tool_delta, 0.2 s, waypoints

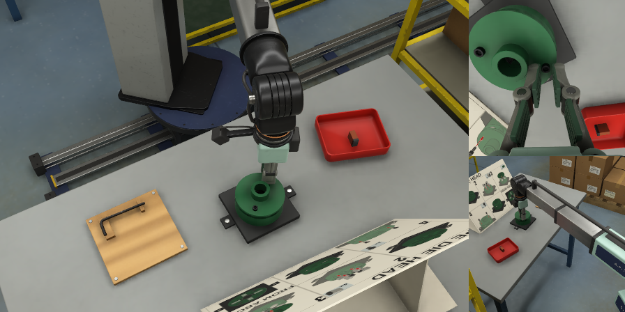R 72 868 553, 0 100 0, -3 0 100, 14. Base. Camera 944, 1 83 56, 100 -1 0

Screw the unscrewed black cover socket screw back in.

R501503501500500430501 B500500500
